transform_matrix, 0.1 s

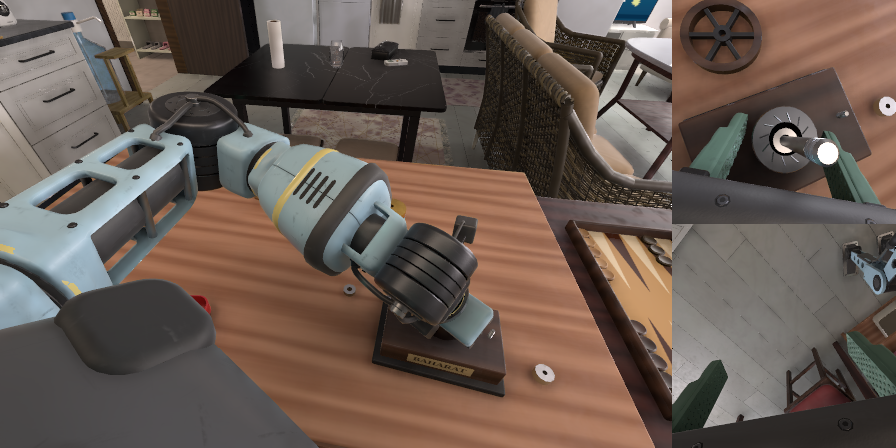R 14 -527 1052, 0 0 -100, 0 100 0, 110. L 491 93 879, 50 -9 -86, -16 -99 1, 66. Base. Head 40 42. Camera 188 53 1289, 57 47 -67, 64 -77 0
right matrix: -1.000 0.000 -0.001 0.014 0.000 1.000 -0.002 -0.527 0.001 -0.002 -1.000 1.052; gripper: 0.110
left matrix: 0.849 -0.159 0.504 0.491 -0.133 -0.987 -0.088 0.093 0.512 0.008 -0.859 0.879; gripper: 0.066
base: 0.000 0.000 0.000
head: 0.692 0.734

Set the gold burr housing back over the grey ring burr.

left matrix: 0.852 -0.159 0.499 0.489 -0.136 -0.987 -0.082 0.094 0.506 0.002 -0.862 0.889
head: 0.690 0.734
